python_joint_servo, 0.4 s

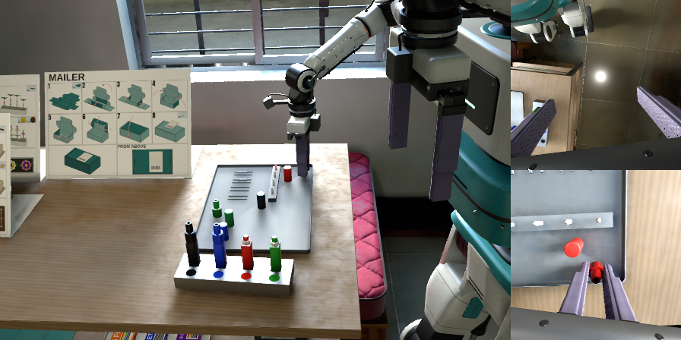R joints 102 92 -130 110 -101 65 47, 315 -476 803, 0 0 -100, -44 -90 0, 21. L joints 153 48 -113 114 -43 99 -119, 310 207 1200, 0 0 -100, 0 100 0, 128. Torso joints 381. Base. Camera 599 831 1591, -10 -86 -51, -99 16 -7
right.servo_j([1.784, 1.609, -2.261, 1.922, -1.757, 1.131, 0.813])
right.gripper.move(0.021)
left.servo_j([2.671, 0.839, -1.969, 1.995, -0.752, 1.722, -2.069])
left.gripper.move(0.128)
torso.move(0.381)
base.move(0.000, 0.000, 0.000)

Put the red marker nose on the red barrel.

right.servo_j([1.830, 1.613, -2.158, 1.985, -1.716, 1.286, 0.797])
right.gripper.move(0.000)
left.servo_j([2.669, 0.838, -1.970, 1.993, -0.753, 1.722, -2.071])
